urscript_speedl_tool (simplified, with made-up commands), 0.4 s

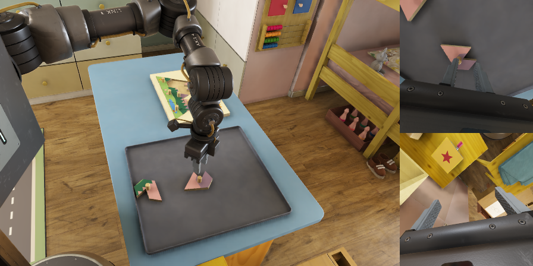R -96 350 -203, 0 100 0, 9 0 100, 110. L 44 660 545, 0 100 1, 49 -1 87, 32. Base. Camera 731, 5 70 72, 100 -6 0

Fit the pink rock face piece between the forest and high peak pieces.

right: speedl(in_tool([0.000, 0.000, 0.000, 0.00, 0.00, 0.00]), a=5)
right: rq_move(0)
left: speedl(in_tool([-0.019, -0.033, 0.022, 0.00, 0.00, 0.03]), a=5)
left: rq_move(182)
set_base([0.000, 0.000, 0.000])
